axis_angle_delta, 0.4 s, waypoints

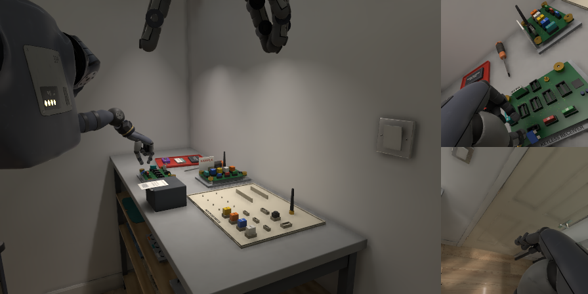R 400 -270 454, 0 0 -100, 100 0 0, 96, tips 15 -12 123, 21 106 124, 4 106 125, -13 107 122, -28 104 102. L 148 678 82, 0 1 -100, -88 -47 -1, 4, tips 15 -33 124, 16 -61 125, 6 -44 74, -10 -40 66, -21 -39 60. Base. Camera 390 -574 414, 6 97 -21, 100 -6 0

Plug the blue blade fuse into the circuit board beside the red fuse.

right position: 0.0 0.0 0.0
left position: -0.1 0.0 0.1; rotation: -0.46 0.89 0.05 0.3; gripper: 2.7; thumb: 0.0 2.0 0.2; index: -0.1 -2.3 0.3; middle: 0.0 0.0 0.0; ring: 0.0 0.0 0.0; little: 0.0 0.0 0.0
base: 0.0 0.0 0.0
